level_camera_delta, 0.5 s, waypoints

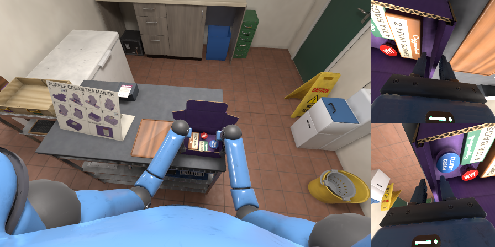R 205 779 410, 4 93 37, -99 0 12, 34. L -13 777 434, 4 93 37, -99 0 11, 34. Base. Camera 837, 0 84 55, 100 0 0

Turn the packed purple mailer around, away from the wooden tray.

R500500500500500500466 L500501501500500500466 B500500500
